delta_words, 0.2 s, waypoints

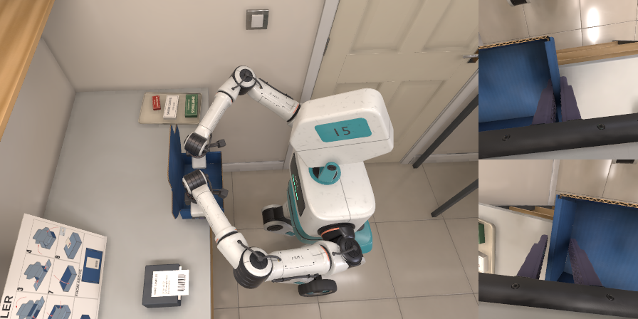R -138 1125 691, -3 92 38, 6 38 -92, 39. L -121 1134 451, 0 100 0, 6 0 -100, 9. Base. Camera 2005, 1 86 52, 100 -1 0

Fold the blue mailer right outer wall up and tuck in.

R up 1 near 2 tipnear 6 open 6 L right 0 close 8 B500500500
